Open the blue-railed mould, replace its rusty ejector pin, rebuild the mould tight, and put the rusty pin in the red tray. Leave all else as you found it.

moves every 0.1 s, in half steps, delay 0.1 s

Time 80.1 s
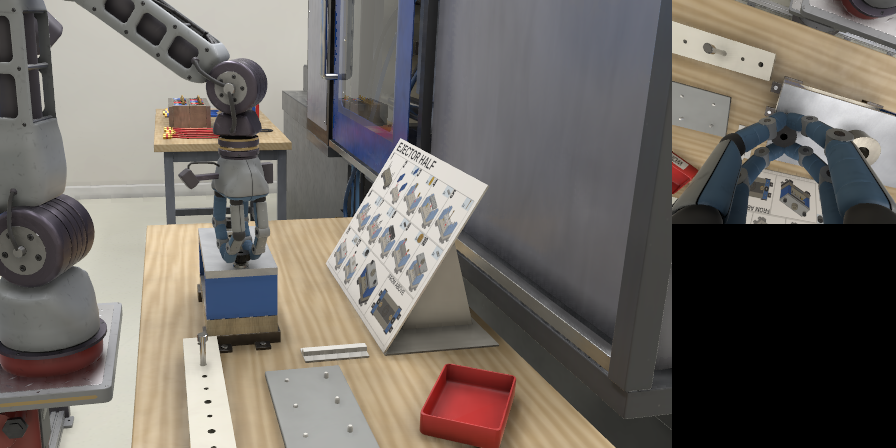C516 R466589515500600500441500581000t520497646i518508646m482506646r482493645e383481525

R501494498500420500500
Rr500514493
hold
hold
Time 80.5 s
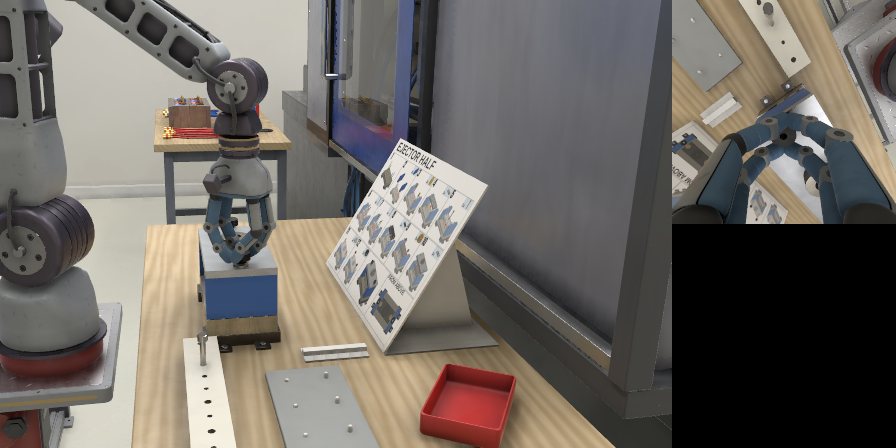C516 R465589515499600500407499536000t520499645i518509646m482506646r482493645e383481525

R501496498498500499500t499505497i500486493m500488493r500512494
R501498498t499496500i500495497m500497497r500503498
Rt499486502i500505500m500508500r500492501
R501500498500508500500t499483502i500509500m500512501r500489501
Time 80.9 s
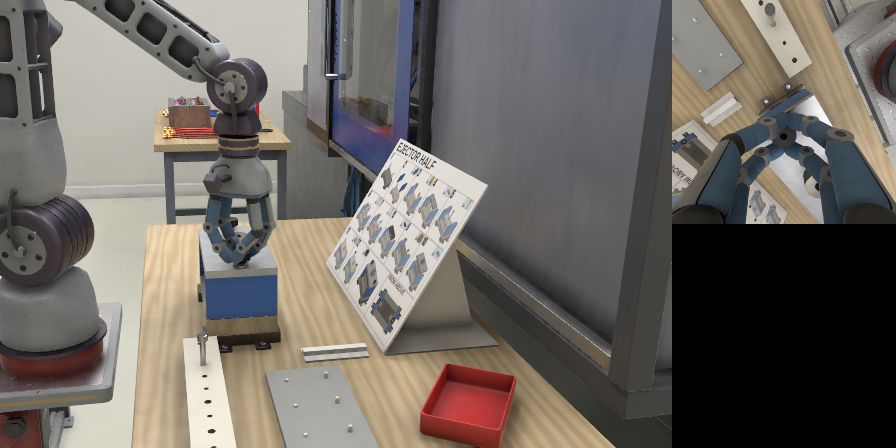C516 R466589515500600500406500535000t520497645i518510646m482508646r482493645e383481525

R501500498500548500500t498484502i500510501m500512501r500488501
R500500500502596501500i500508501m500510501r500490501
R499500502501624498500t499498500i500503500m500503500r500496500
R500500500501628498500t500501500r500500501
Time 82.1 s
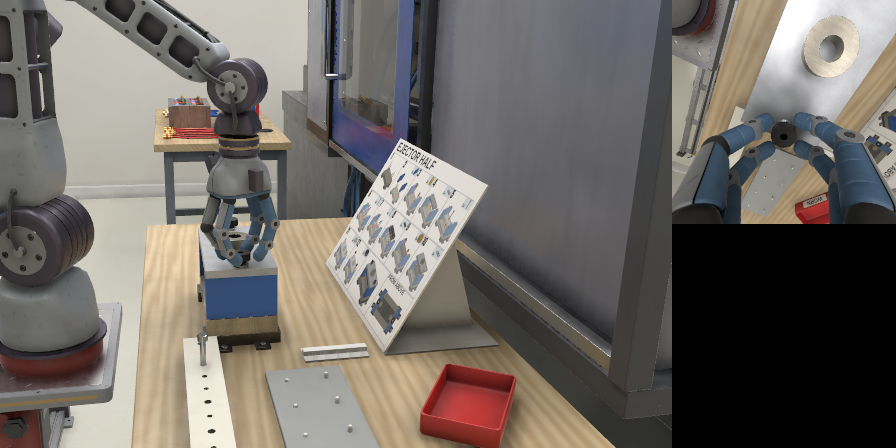C516 R466589515500600499584501554022t519481647i518519647m482519647r482481647e383481525

R500500500501630498500
R500500500501630498500
R500500500500630500500
R500500500500628500500
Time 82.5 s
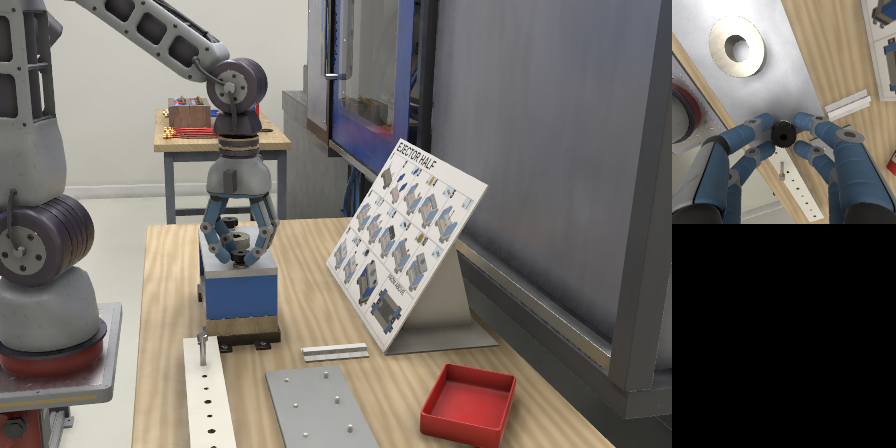C516 R466589515500600500595500468022t519481647i518519647m482519647r482481647e383481525

R500500500500628500500
R500500500501628498500
R500500500500628500500
R500500500500628500500
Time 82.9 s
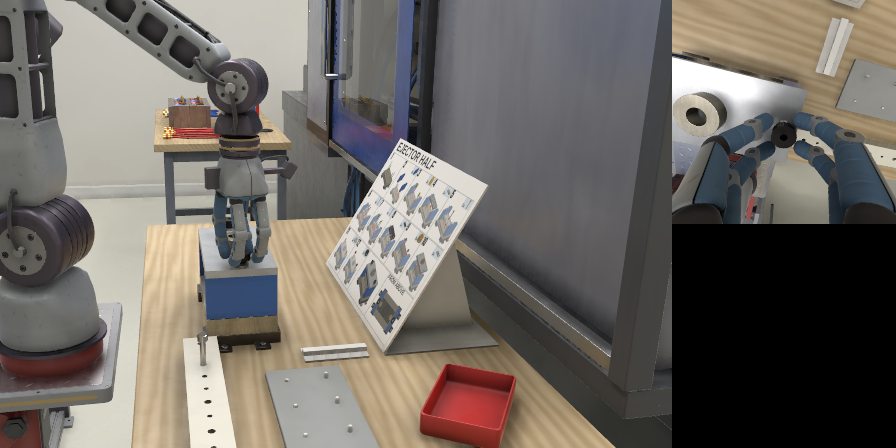C516 R466589515500600500535500406022t519481647i518519647m482519647r482481647e383481525

R500500500500630500500
R500500500500630500500
R500500500500628500500
R500500500500628500500
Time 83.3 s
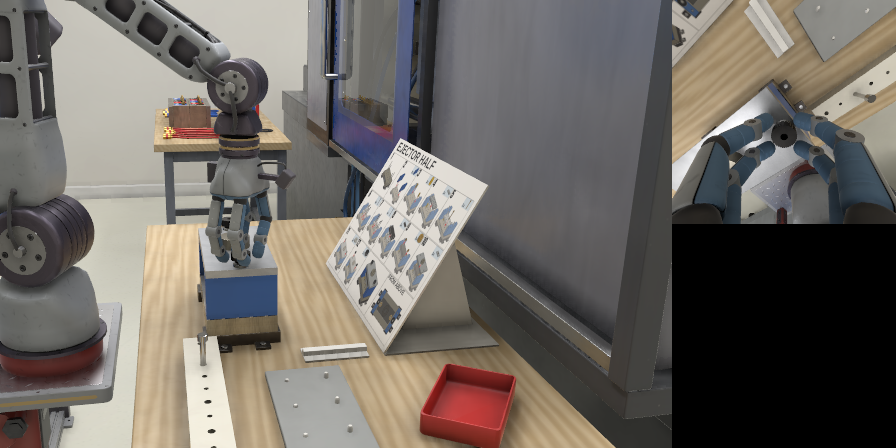C516 R466589515499600500449500414022t519481647i518519647m482519647r482481647e383481525

R500500500500630500500
R500500500500622500500
R500500500500580500500
hold
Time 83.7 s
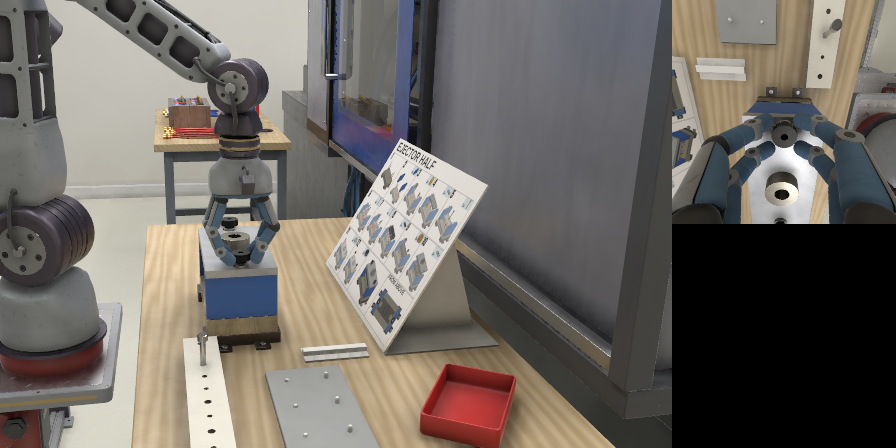C516 R466589515499600500402500482022t519481647i518519647m482519647r482481647e383481525

hold
hold
R500500500500500500500t500504500i500496500m500496500r500504500
Rt500505500i500495500m500495500r500505500
R500500500500502500500t500505500i500495500m500495500r500505500
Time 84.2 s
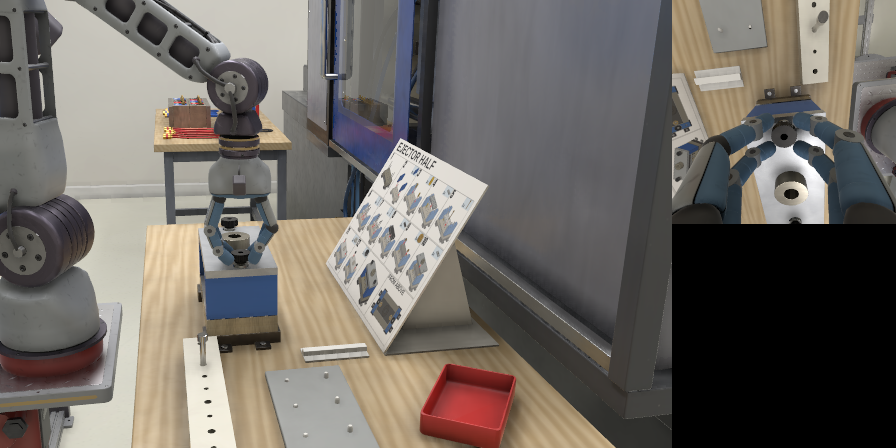C516 R466589515499600500401499488018t519483647i518517647m482517647r482483647e383481525

Rt500505500i500494500m500495500r500505500
Rt500505500i500494500m500495500r500505500
R500500500500494500500t500505500i500494500m500495500r500505500
R500500500500452500500t500501500i500499500m500497500r500501500
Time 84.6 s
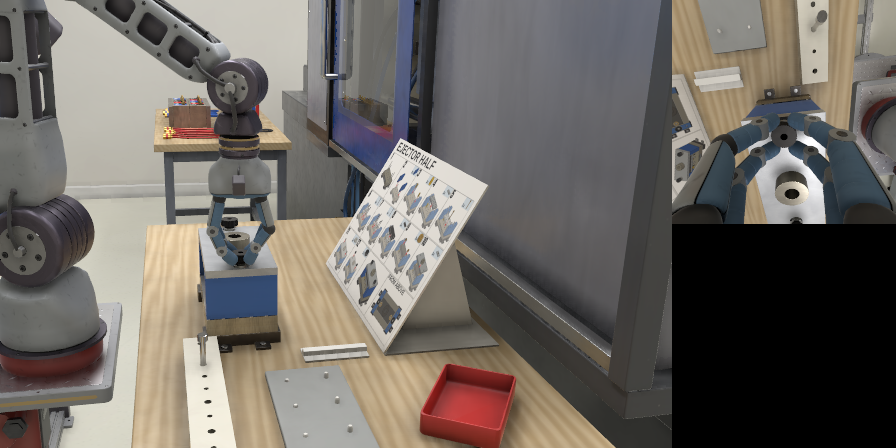C516 R466589515499600500401499488007t519489647i518512647m482512647r482488647e383481525

R500500500500404500500t500504498i500493497m500493497r500507497
R500500500500376500500t500508496i500487493m500488494r500513494
R500500500500372500500t500511494i500482491m500485492r500517492
R502498501500372500500i500484492
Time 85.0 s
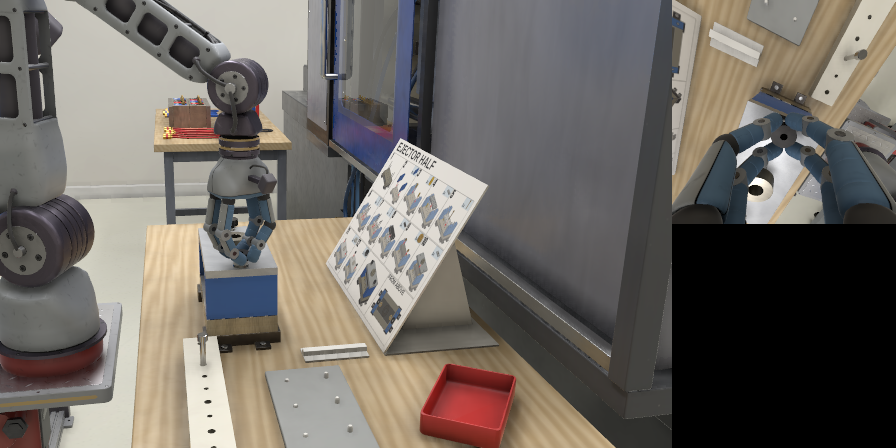C516 R466589515499600500428500431001t519492646i518509646m482508646r482491646e383481525

R502498501500372500500t499509496r500514493
R500498500500370500500
R501498498501370498500
R501498498501370498500
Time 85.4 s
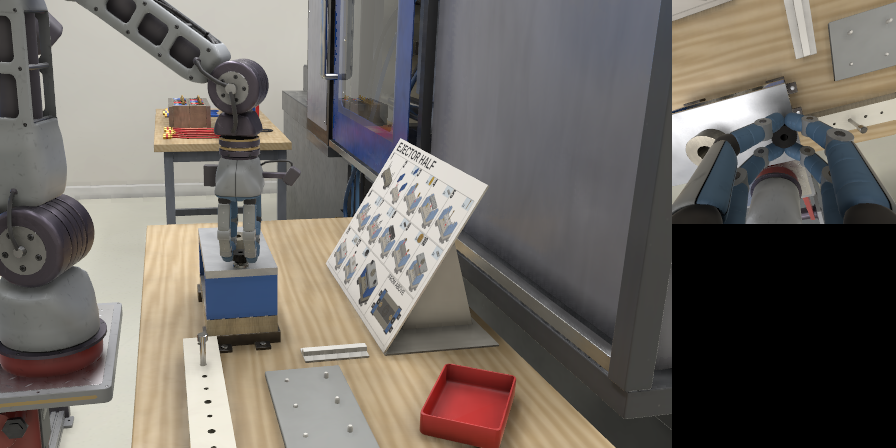C516 R466589515499600500508500400000t519493645i518508646m482507645r482492645e383481525

R502498501500372500500
R502498501500372500500
R502498501500370500500
R500496500500370500500
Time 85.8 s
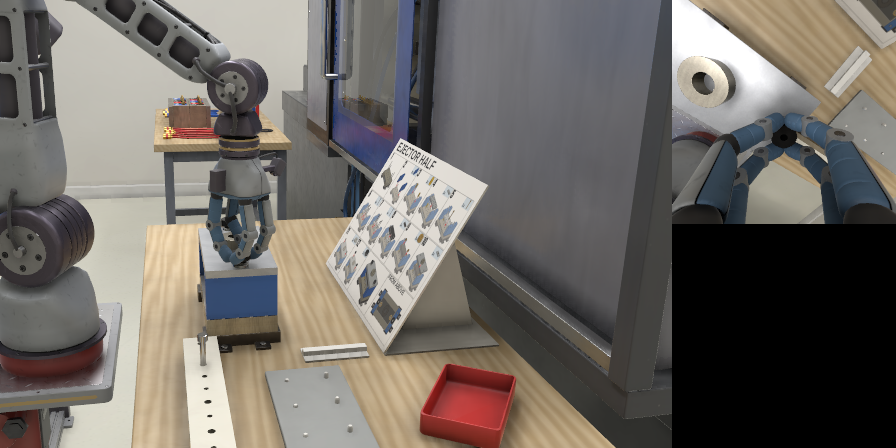C516 R466589515499600500583501444000t519493645i518508646m482507645r482492645e383481525

R500498500500370500500
R502498501500372500500
R502498501500372500500
R500498500500370500500
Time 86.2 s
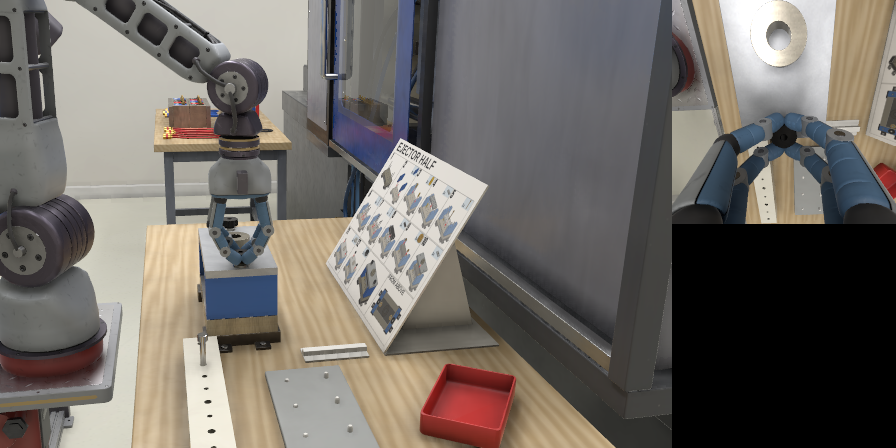C516 R466589515500600500596500529000t519493645i518508646m482507645r482492645e383481525

R500498500500370500500
R500496500500370500500
R500498500500372500500
R500498500500372500500
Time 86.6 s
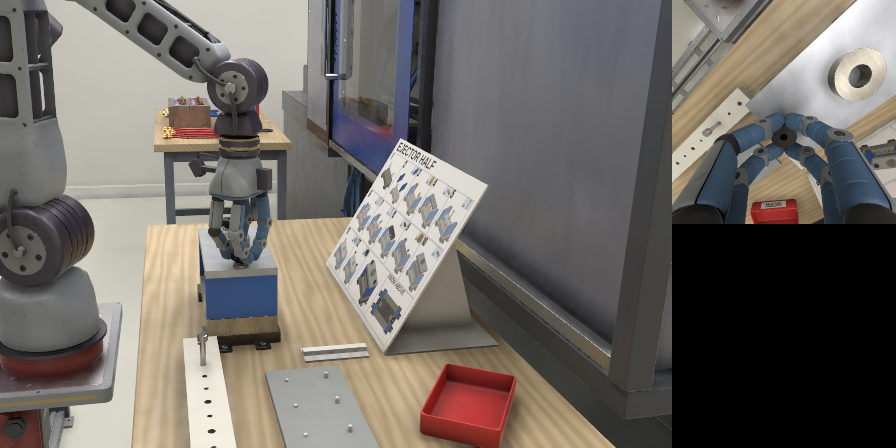C516 R466589515499600500537500593000t519493645i518508646m482507645r482492645e383481525

R500496500498370499500
R500496500498370499500
R500494500500370500500
R500494500500372500500
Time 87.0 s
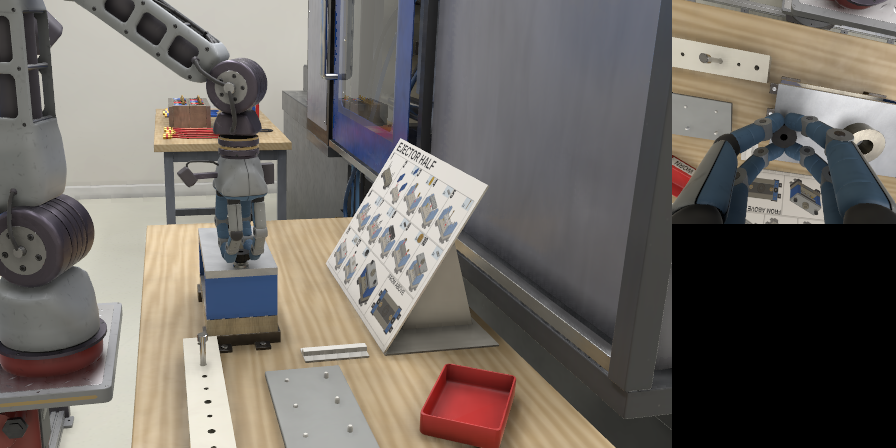C516 R466589515500600500451500587000t519493645i518508646m482507645r482492645e383481525

R500492500500380500500
R500492500500420500500
R500492500500466500500
hold
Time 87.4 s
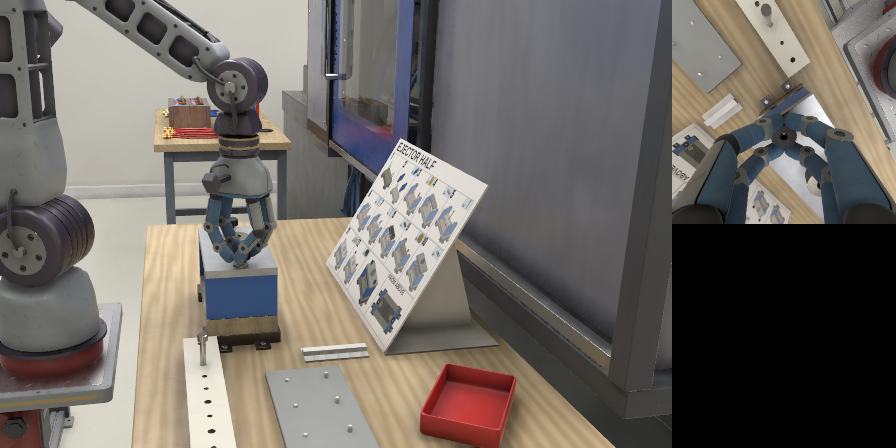C516 R466589515499600500407499536000t519493645i518508646m482507645r482492645e383481525

hold
R500494500500500500500t499508496i500486493
R500496500500498500500t499503498i500491496m500493496r500508496
R500498500t499495500i500502499m500503500r500497499
R500498500500506500500t499490501i500509501m500510501r500490501
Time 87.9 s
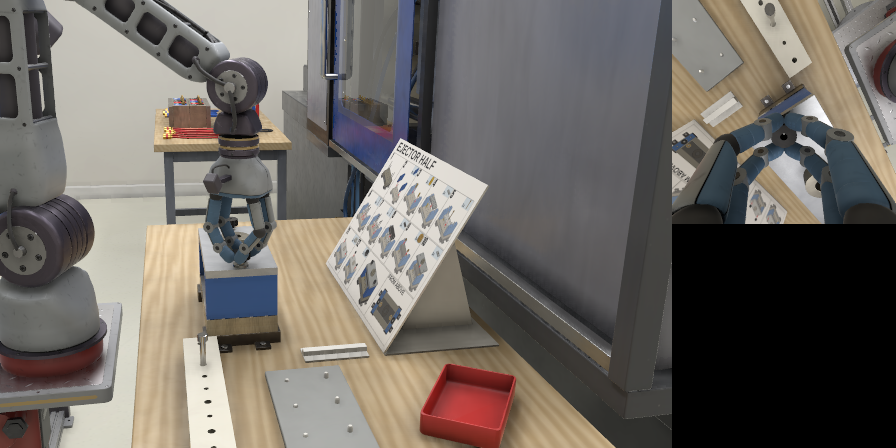C516 R466589515500600500406500535000t519492645i518509646m482508645r482492646e383481525

R500498500500548500500t499489501i500510501m500511501r500490501
R500500500500596500500t500491501i500510501m500511501r500490501
R500502500500622500500t500497501i500505501m500505501r500496501
R500502500500628500500i500501500m500501500
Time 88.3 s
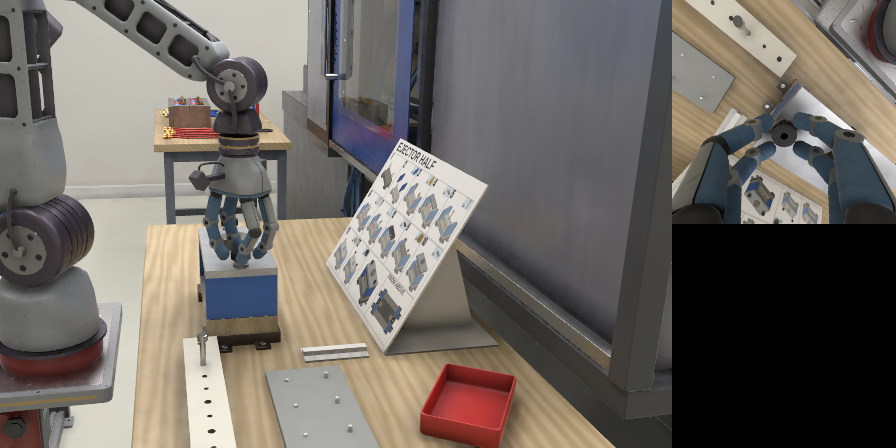C516 R466588515500600500429500571022t518481647i518519647m482519646r482481646e382481525

R500500500500628500500t500501500m500499500r500501500
R500500500500630500500
R500500500501630498500
R500500500501628498500
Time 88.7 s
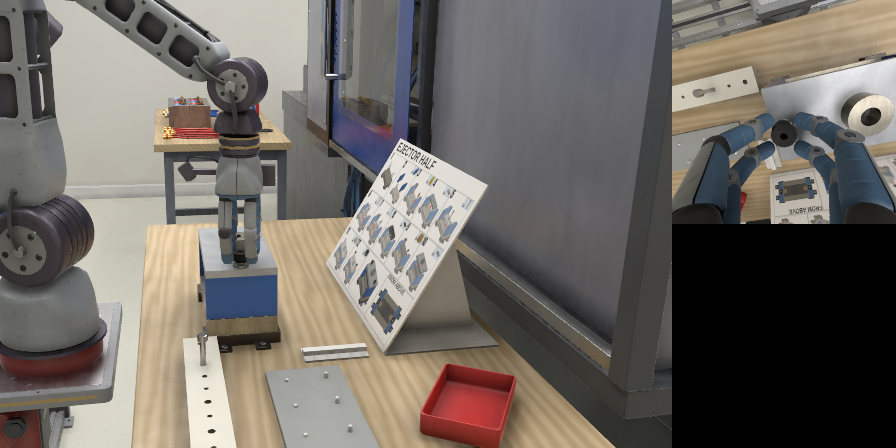C516 R466589515500600500511500599022t518481647i518519647m482519646r482481646e383481525

R500500500500628500500
R500500500502628501500
R500500500502630501500
R500500500500630500500
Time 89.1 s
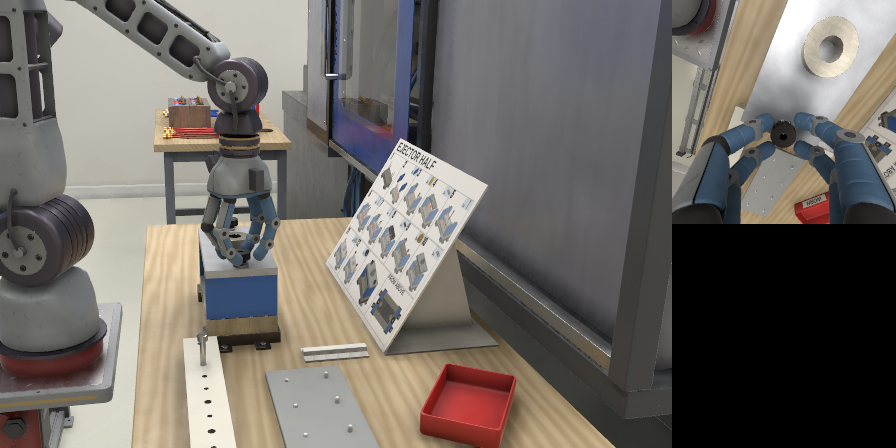C516 R466589515500600500584500555022t518481647i518519647m482519646r482481646e383481525

R500500500500628500500
R500500500500628500500
R500500500500628500500
R500500500500630500500
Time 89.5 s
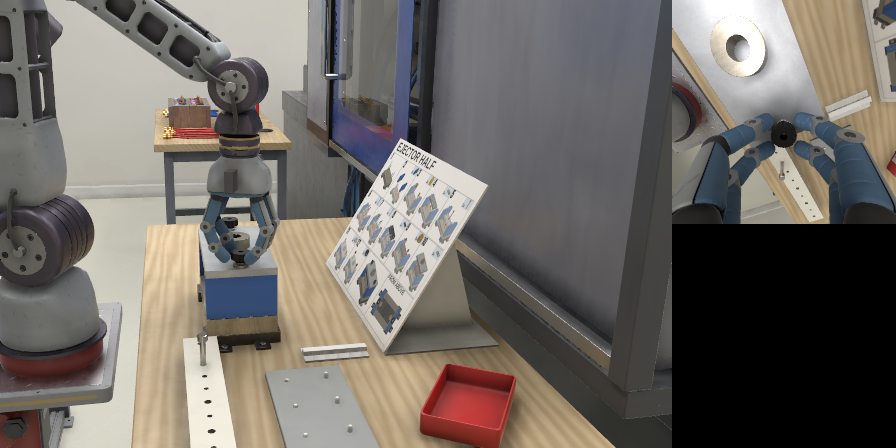C516 R466589515499600500595501469022t518481647i518519647m482519646r482481646e383481525

R500500500500630500500
R500500500500628500500
R500500500500628500500
R500500500498628499500
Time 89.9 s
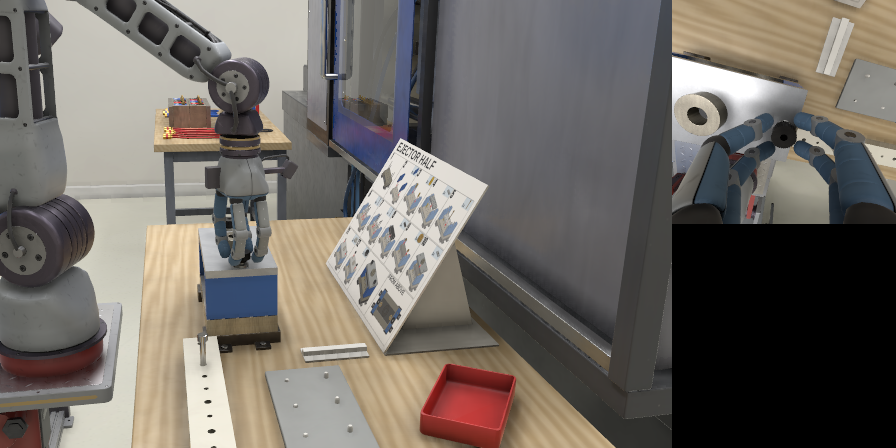C516 R466589515499600500535501406022t518481647i518519647m482519646r482481646e383481525

R500500500498630499500
R500500500500628500500
R500500500500628500500
R500500500500628500500
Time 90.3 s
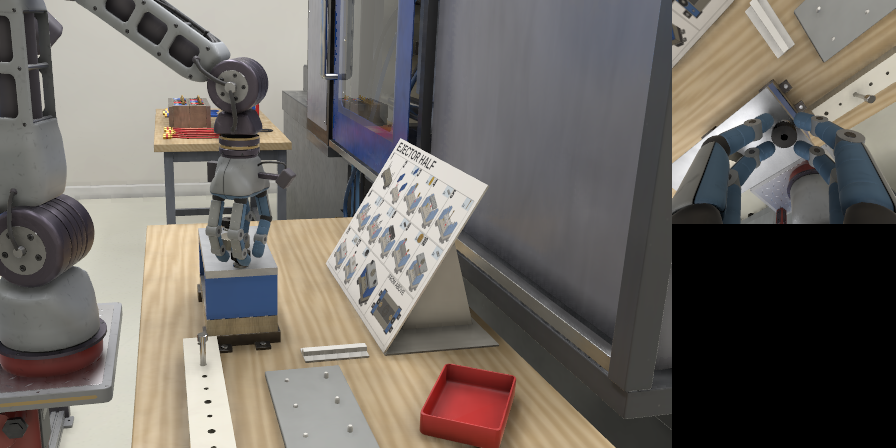C516 R466589515499600500449500414022t518481647i518519647m482519646r482481646e383481525

R500498500500630500500
R500500500500622500500
R500500500500580500500
hold
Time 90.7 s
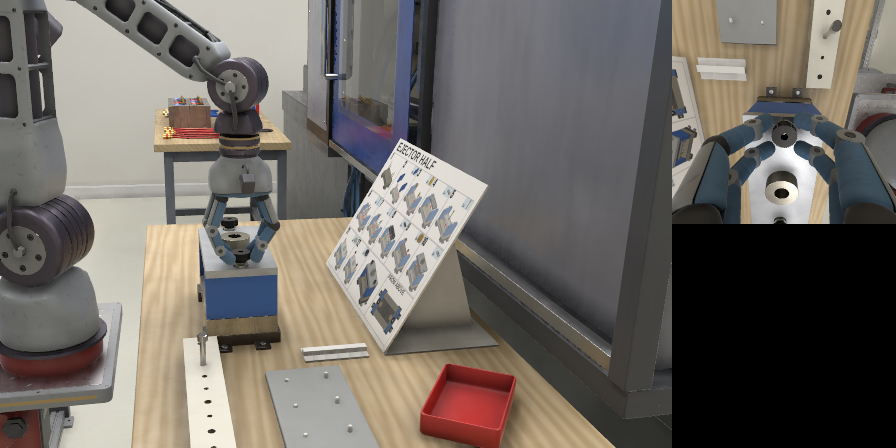C516 R466589515499600500402499481022t518481647i518519647m482519646r482481646e383481525

R500500500500506500500
hold
hold
Rt500504500i500496500m500497500r500503500
Rt500505500i500495500m500495500r500505500
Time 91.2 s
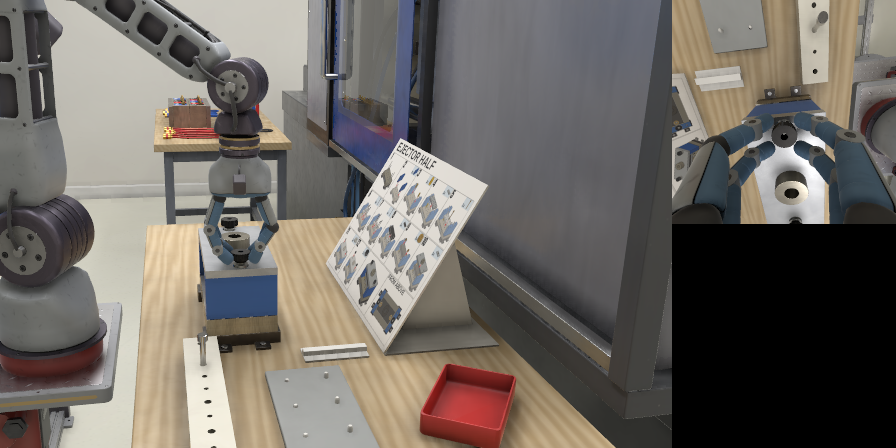C516 R466589515499600500401499488022t518481647i518519647m482519646r482481646e383481525

R500500500500502500500t500505500i500495500
Rt500505500i500495500m500495500r500505500
Rt500505500i500495500m500495500r500505500
R500500500500492500500t500505500i500495500m500495500r500505500
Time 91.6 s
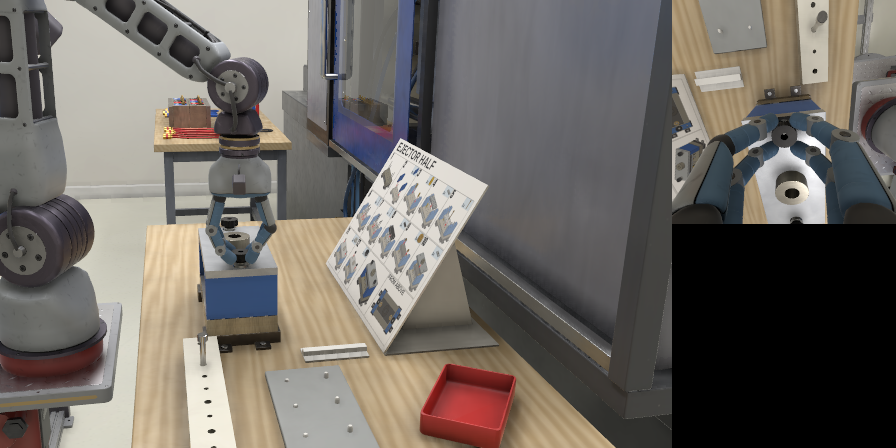C516 R466589515499600500401499489011t518487647i518514647m482514646r482486646e383481525

R500500500500452500500t500503500i500494500m500495500r500505500
R500500500500406500500t500500499i500494500m500500499r500505500
R500500500500378500500t500503499i500495498m500496499r500504499
R500500500500372500500t500508497i500489495m500490496r500510496
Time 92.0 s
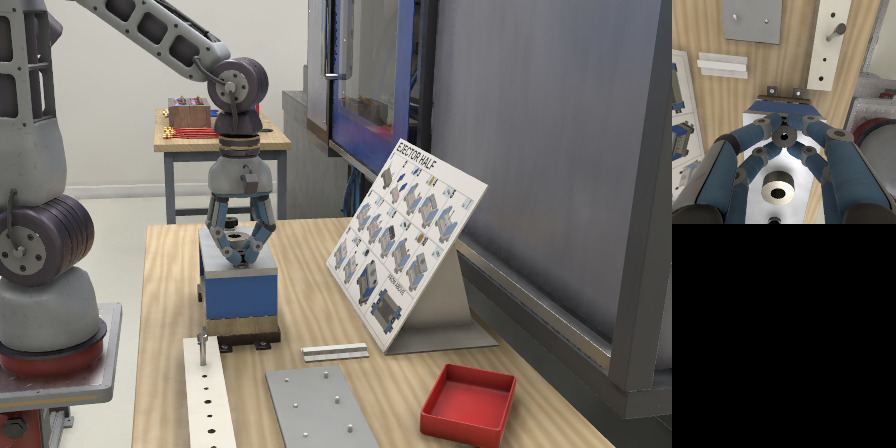C516 R466589515499600500409499459004t519490647i518510648m482511647r482490647e383481525

R500500500500370500500t500512495i500484491m500484493r500515492
R500500500500370500500t500512494i500483491m500484492r500516491
R500498500500370500500
R500498500500372500500m500486493
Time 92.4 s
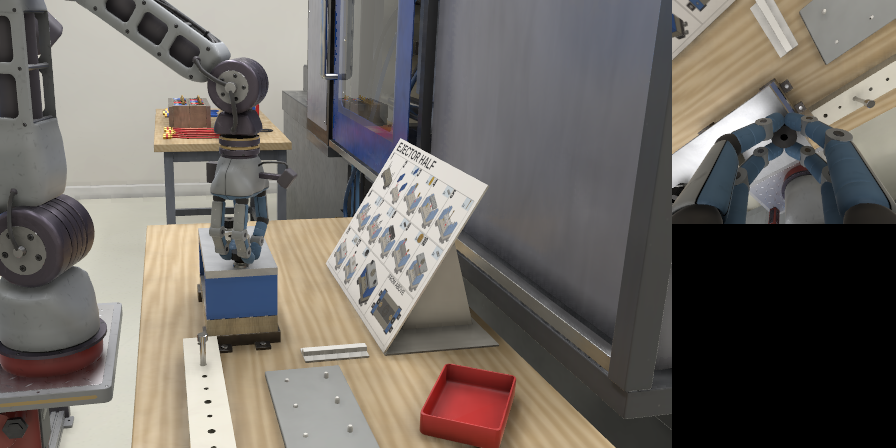C516 R466589515499600500475500403000t519494646i518508646m482508646r482492646e383481525

R500498500500372500500t499509496r500515493
R500498500500370500500
R500498500500370500500
R500498500500370500500
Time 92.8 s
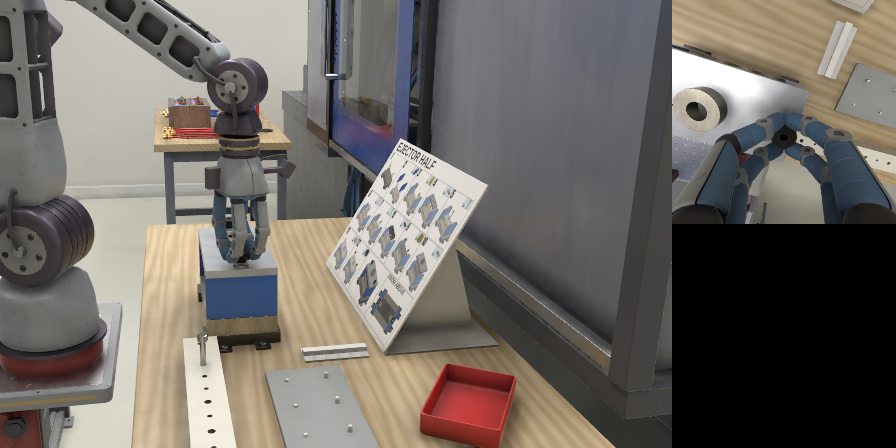C516 R466589515500600500560500420000t519494645i518508646m482508645r482492646e383481525

R500498500500372500500
R500498500500372500500
R500498500500370500500
R500498500500370500500
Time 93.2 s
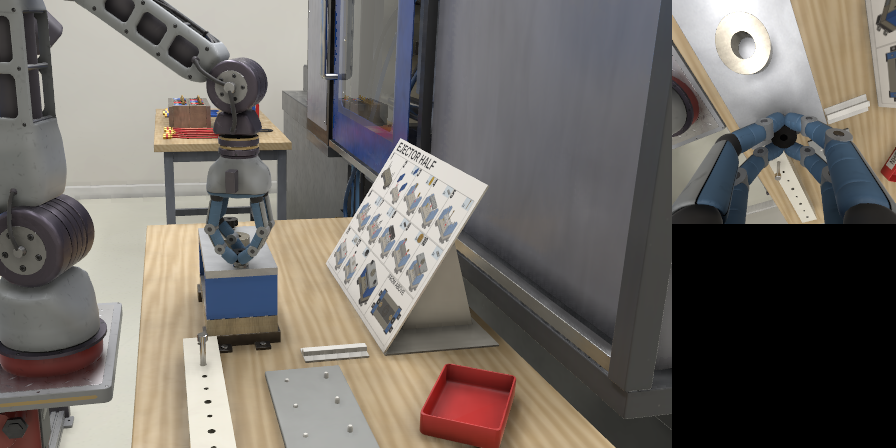C516 R466589515500600500600500496000t519494645i518508646m482508645r482492646e382481525

R500498500500370500500
R500498500500372500500
R500498500499372502500
R500498500499370502500
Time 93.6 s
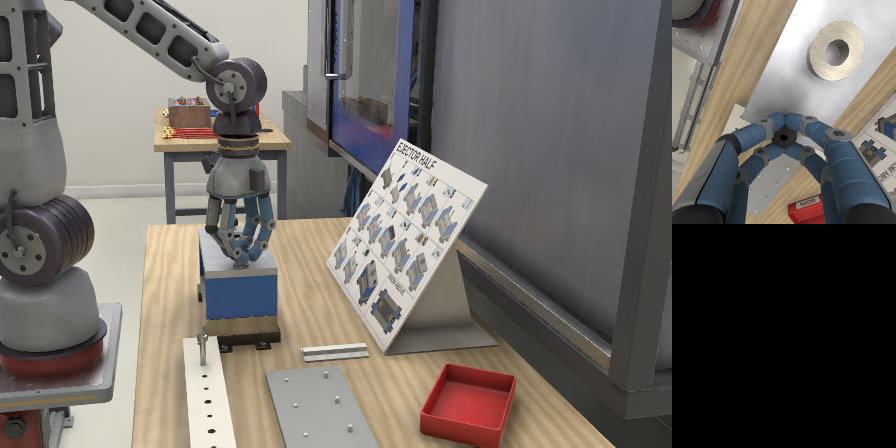C516 R466589515500600500565500576000t519494645i518508646m482508645r482492646e382481525

R500498500500370500500
R500496500500370500500
R500496500500372500500
R500494500500370500500
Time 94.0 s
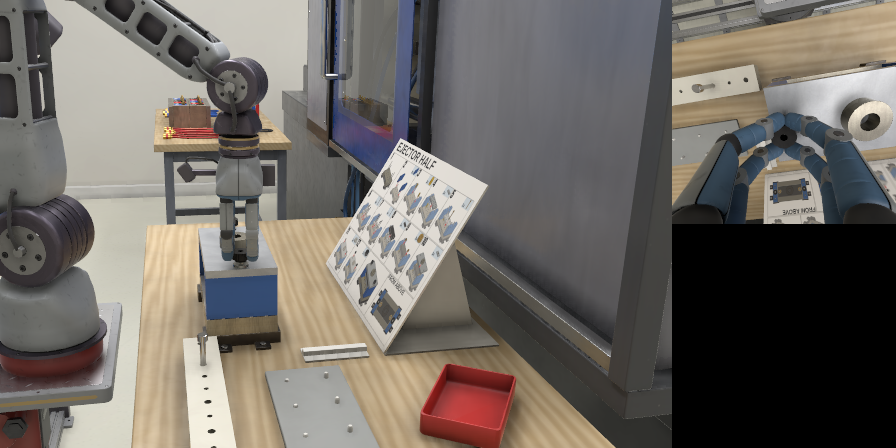C516 R466589515500600500482500598000t519494645i518508646m482508645r482492646e383481525

R500494500501370498500
R500492500501378498500
R500492500498422499500
R502494501498466499500
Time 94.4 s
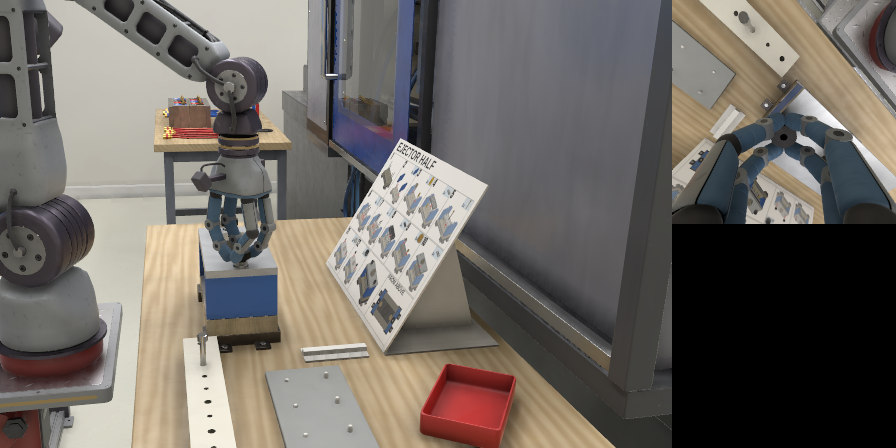C516 R466588515500600501413499549000t519494646i518508646m482508645r482491646e382481525

hold
hold
R500494500500502500500
Rt499507496i500487493m500489494r500513493
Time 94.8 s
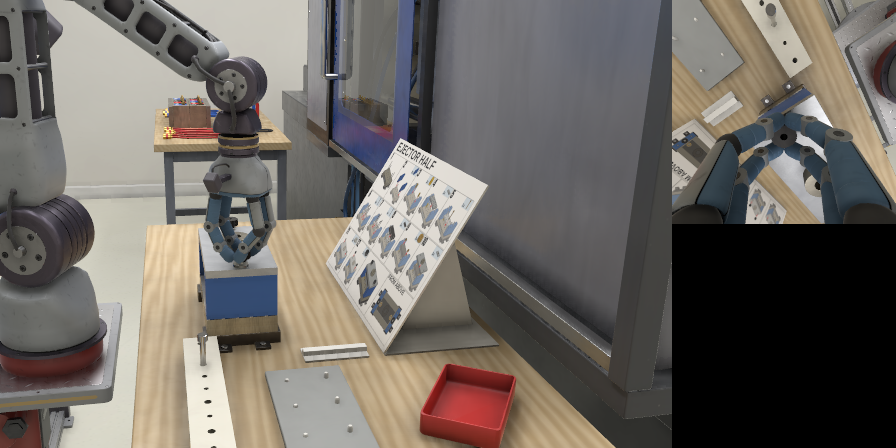C516 R466588515500600500406500535000t519494646i518508646m482508645r482492646e382481525

R500496500500500500500t499499499i500496497m500497498r500504497
Rt499491501i500507500m500507501r500494500
R502498501t499488501i500510500m500510501r500490500
R502500501500526500500t499488501i500510501m500511501r500490501
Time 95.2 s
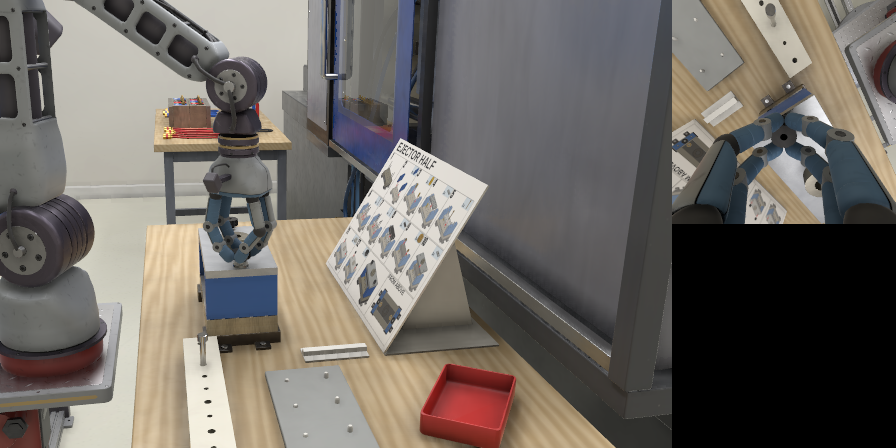C516 R466588515500600500406500535003t519491646i518510646m482509646r482490646e382481525

R500502500500574500500i500508501r500493501
R498502499500612500500t500499500i500503500m500503500r500498500
R498500499502626501500i500501500
R500500500502628501500i500499500m500499500
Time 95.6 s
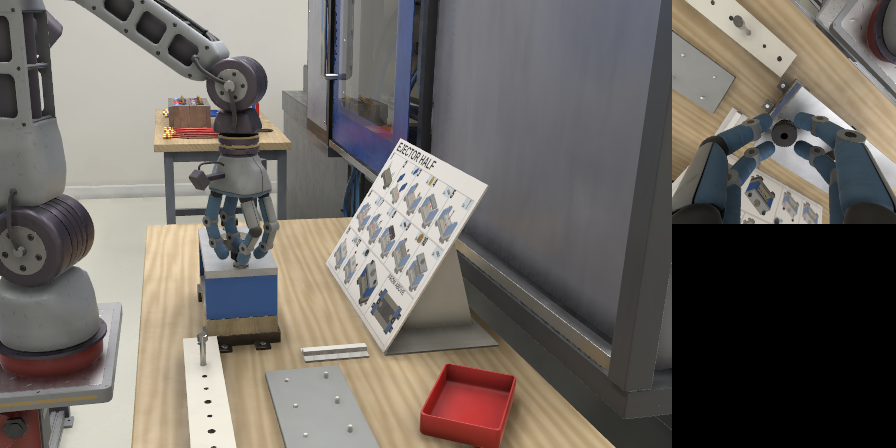C516 R466588515500600500429500571024t518480647i518520647m482519646r482481647e382481525

R500500500500630500500
R500500500500630500500
R500500500500630500500
R500500500500630500500
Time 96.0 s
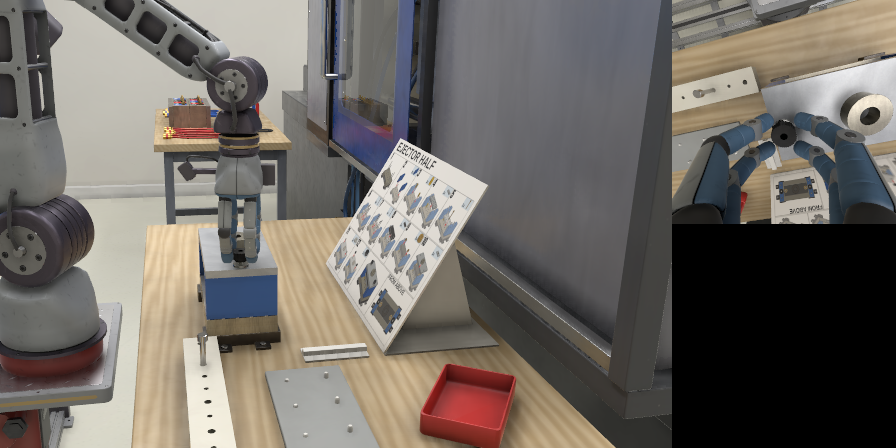C516 R466588515500600500511500599022t518481647i518519647m482519646r482482646e382481525

R500500500500628500500
R500500500500628500500
R500500500500630500500
R500500500500630500500
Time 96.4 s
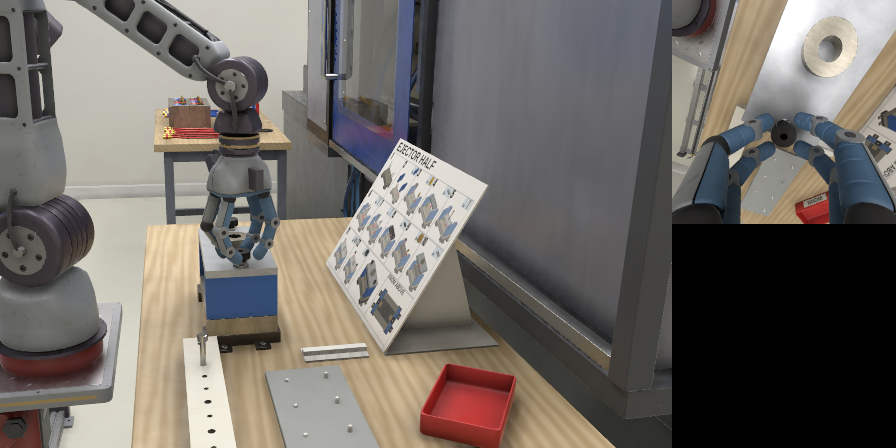C516 R466588515500600500584500554021t518481647i518519647m482519646r482482646e383481525

R500500500501630498500
R500500500501630498500
R500500500500630500500
R500500500500628500500
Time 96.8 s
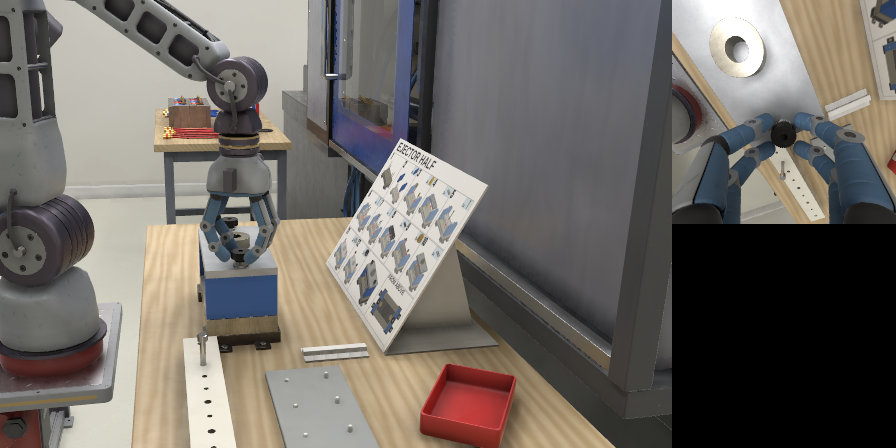C516 R466588515500600500594500467021t518481647i518519647m482519646r482482646e382481525

R500500500500628500500
R500500500500630500500
R500500500500630500500
R500500500500630500500
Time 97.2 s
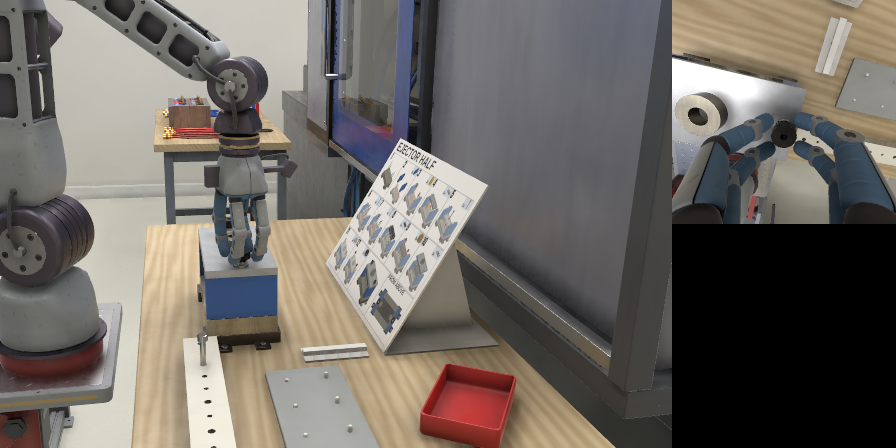C516 R466588515499600500534500406021t518481647i518519647m482519646r482482646e383481525

R500500500500628500500
R500500500500602500500
R500500500500554500500
R500500500500518500500
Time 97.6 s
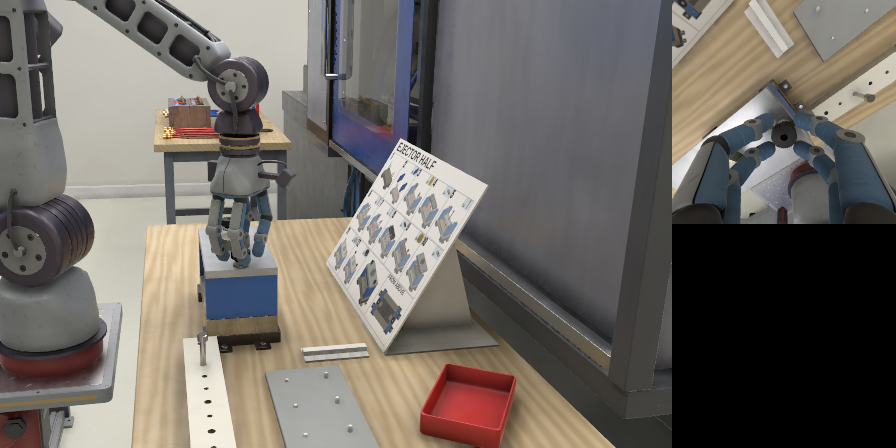C516 R466588515499600500452500412021t518481647i518519647m482519646r482482646e383481525

hold
hold
Rt500502500i500498500m500499500
Rt500505500i500495500m500495500r500504500
Ri500495500
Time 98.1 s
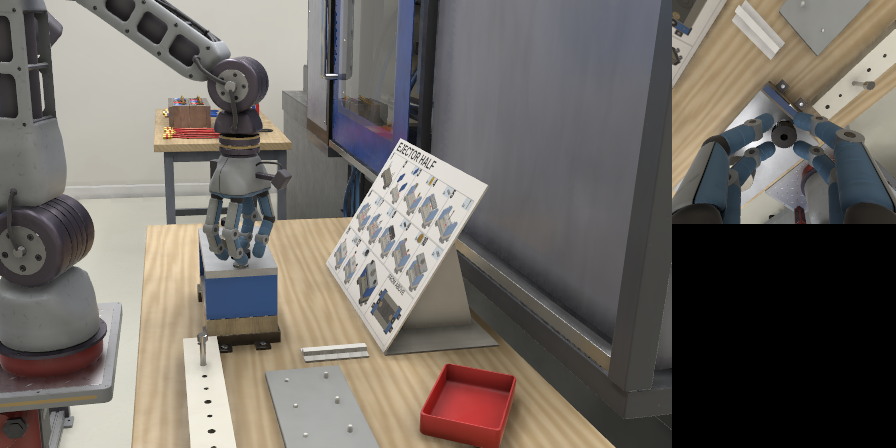C516 R466588515499600500445500416020t518482647i518518647m482518646r482482646e383481525

R500500500500502500500t500505500i500495500m500495500
Rt500505500i500495500m500495500r500504500
R500500500500494500500t500505500i500495500m500495500r500504501
R500500500500450500500t500505500i500495500m500495500
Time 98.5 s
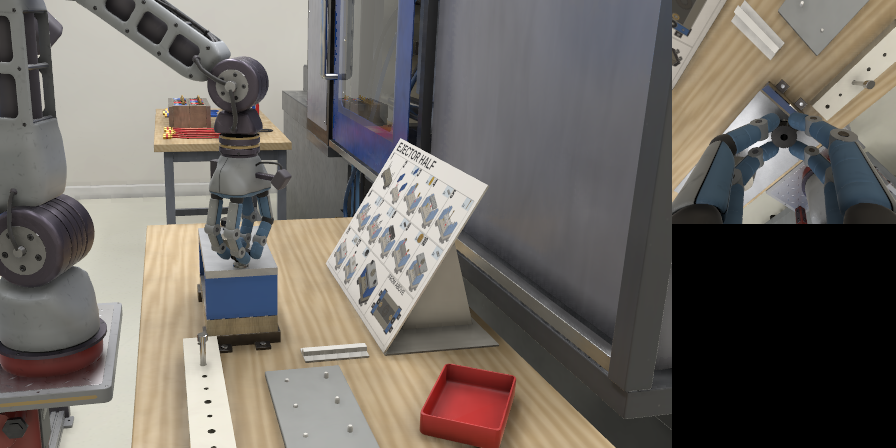C516 R466588515499600500445500417008t518489647i518512647m482513647r482486646e383481525

R500500500500404500500t500499500i500494500m500500499r500505500
R500500500500378500500i500494500m500501500r500500499
R500500500500372500500t500503499i500495498m500495499r500505498
R500500500500370500500t500509497i500490494m500488496r500511495
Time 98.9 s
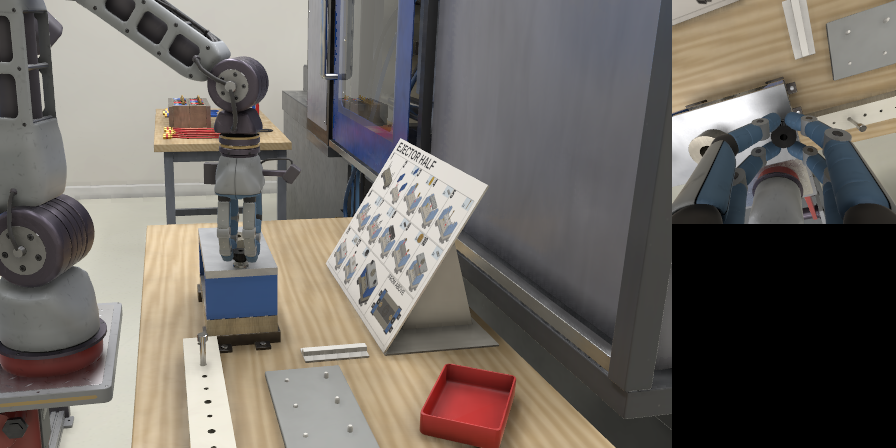C516 R466588514499600500506500400004t519489647i518509648m482511646r482488647e383481525

R500500500500370500500t500513495i500484491m500483493r500517493
R500500500500370500500t500512494i500483491m500484492r500517492
R500498500500370500500i500484492
R500498500500370500500t499510495
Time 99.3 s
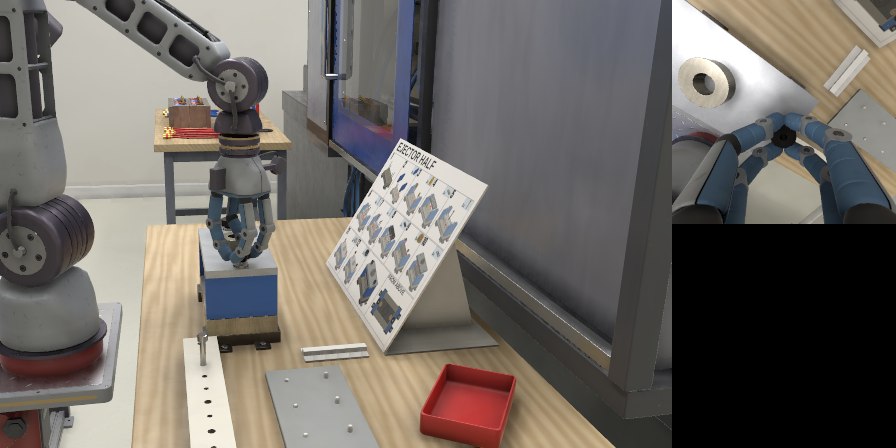C516 R466588514500600500582500443000t519494645i518508646m482507646r482491646e383481525

R500498500500370500500t499509496r500515493
R500498500500370500500
R500498500500370500500
R500498500500370500500
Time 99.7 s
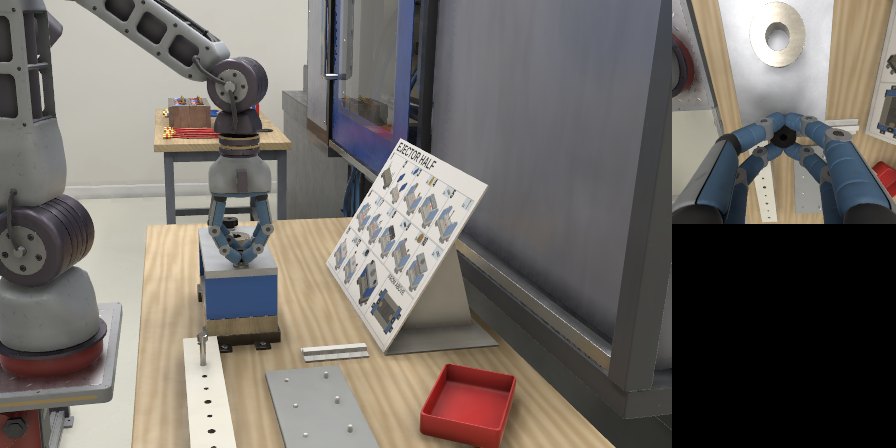C516 R466588515500600500596500529000t520494645i518508646m482507645r482491646e383481525

R500498500500370500500
R500498500500370500500
R500498500500370500500
R500498500500370500500
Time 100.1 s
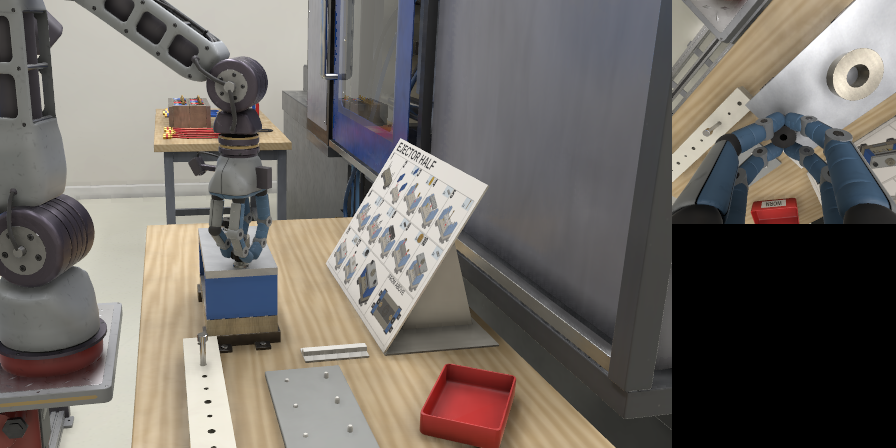C516 R466588515500600500537500593000t520494645i518508646m482507645r482491646e382481525

R500498500498370499500
R500498500498372499500
R500496500500372500500
R500496500499370502500
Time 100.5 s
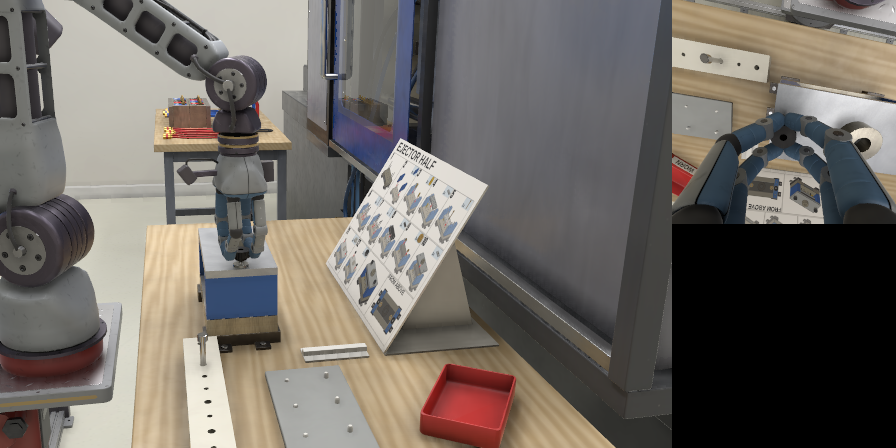C516 R466588515500600500451500587000t520494645i518508646m482507645r482491646e382481525

R500496500500378500500
R500498500500420500500
R500498500500466500500
R500500500
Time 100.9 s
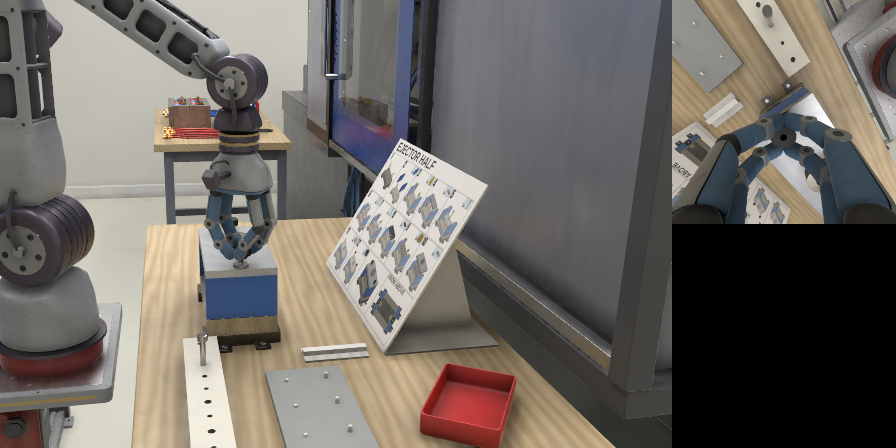C516 R466587515500600500407500536000t520494645i518507646m482507645r482491646e382481525

hold
hold
R500490500
R501478498500504500500
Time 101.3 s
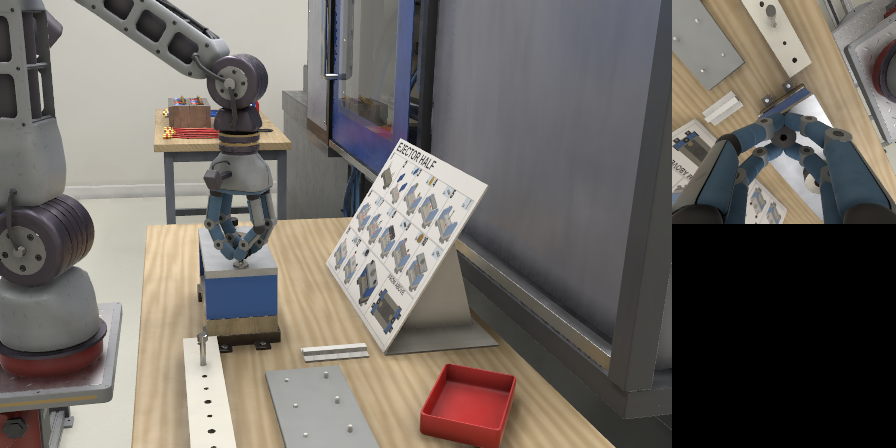C516 R466587515500600500406500535000t520494645i518507646m482507645r482491646e382481525

R512468492500526500500
R527468484500554500500
R546478471500582500500
R560490465500602500500
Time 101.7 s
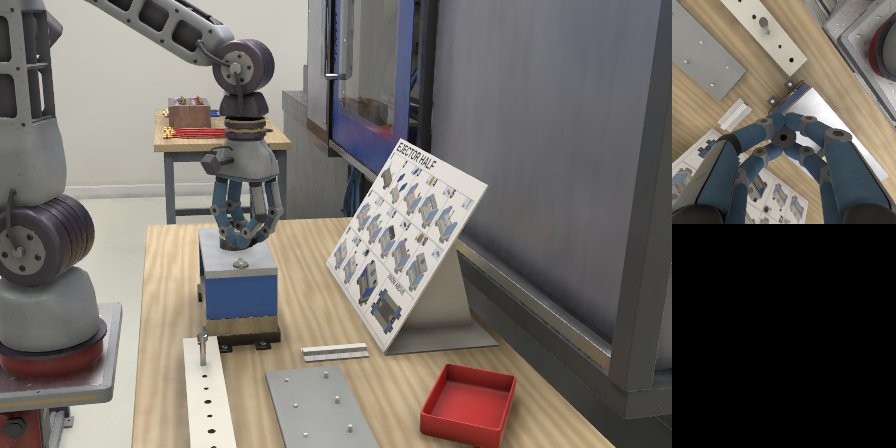C516 R469581513500600500418500557000t520494645i518507646m482507645r482491646e382481525

R568498458500610500500
R568498458500612500500
R568500458500612500500
R568502461500614500500
